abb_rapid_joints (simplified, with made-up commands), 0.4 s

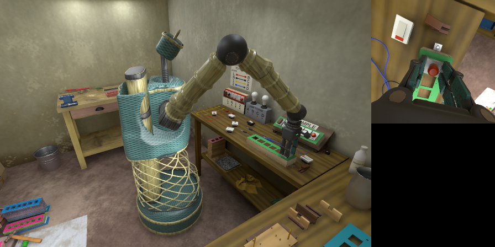R joints 150 29 1 108 -37 -46 78, 687 -409 811, 0 -1 -100, -91 -42 0, 38. Torso joints 426. Base. Camera 87 -1261 1444, 5 89 -44, 100 -8 -4
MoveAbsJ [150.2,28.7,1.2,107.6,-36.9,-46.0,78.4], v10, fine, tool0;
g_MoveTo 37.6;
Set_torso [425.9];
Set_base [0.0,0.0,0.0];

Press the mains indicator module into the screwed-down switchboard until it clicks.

MoveAbsJ [151.6,28.1,0.8,107.9,-35.9,-46.7,78.3], v30, fine, tool0;
g_MoveTo 36.2;
Set_torso [424.9];
Set_base [0.1,0.0,0.1];
